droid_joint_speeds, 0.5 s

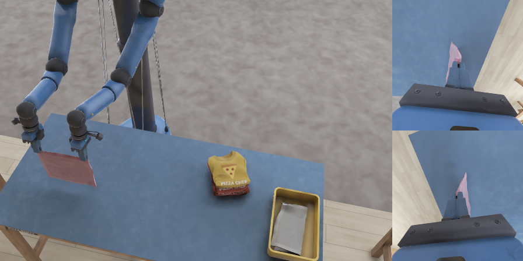R joints -6 48 55 -1 -93 -85, 730 -156 284, 18 0 -98, -98 -1 -18, 4. L joints -14 49 53 -3 -92 -76, 721 71 285, 18 1 -98, 98 1 18, 4. Torso joints 798. Base. Camera 1587 786 1691, -63 -14 -77, -24 97 1

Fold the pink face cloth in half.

[0.01, 0.00, 0.00, 0.01, 0.00, -0.01, 0.97, -0.01, 0.01, -0.02, -0.01, 0.01, 0.01, 0.96, 0.000, -0.045, 0.254, 0.006]
